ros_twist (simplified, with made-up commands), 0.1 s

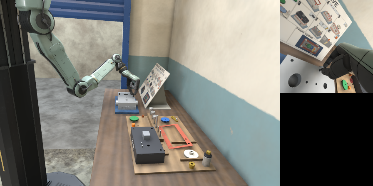R 432 452 906, 8 -16 -98, 99 7 7, 0, tips 19 46 148, 22 68 150, 8 54 76, -13 52 68. Base. Camera 748 -782 1343, -20 92 -32, 97 23 7

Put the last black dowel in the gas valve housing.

twist: {linear: {x: 0.000, y: 0.000, z: 0.000}, angular: {x: 0.00, y: 0.00, z: 0.00}}
gripper: {position: 0.000}
thumb: {thumb_x: 0.010, thumb_y: -0.003, thumb_z: 0.008}
index: {index_x: 0.000, index_y: 0.000, index_z: 0.000}
middle: {middle_x: 0.000, middle_y: 0.000, middle_z: 0.000}
ring: {ring_x: 0.000, ring_y: 0.000, ring_z: 0.000}
cmd_vel: {linear: {x: 0.000, y: 0.000}, angular: {z: 0.00}}
